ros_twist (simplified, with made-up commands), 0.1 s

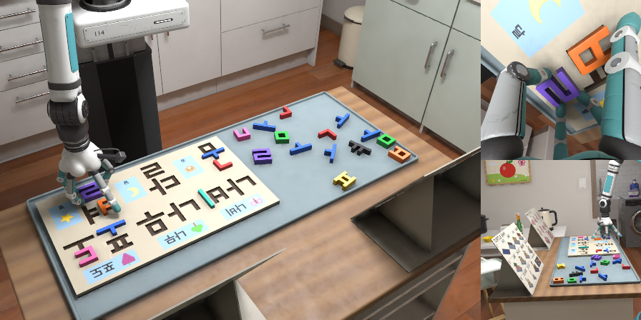R 464 -201 834, 0 0 -100, 12 -99 0, 54, tips 0 -35 146, 104 -34 137, 21 28 146, -21 28 146, -104 -34 137. Base. Camera 1432 -268 1698, -68 35 -65, 45 89 1

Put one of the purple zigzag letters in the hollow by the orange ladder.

twist: {linear: {x: 0.000, y: 0.001, z: -0.006}, angular: {x: 0.00, y: 0.00, z: 0.00}}
gripper: {position: 0.054}
thumb: {thumb_x: 0.000, thumb_y: -0.010, thumb_z: 0.000}
index: {index_x: -0.005, index_y: 0.005, index_z: 0.010}
middle: {middle_x: -0.003, middle_y: 0.017, middle_z: 0.002}
ring: {ring_x: 0.001, ring_y: 0.019, ring_z: 0.004}
little: {little_x: 0.005, little_y: 0.005, little_z: 0.010}
cmd_vel: {linear: {x: 0.000, y: 0.000}, angular: {z: 0.00}}
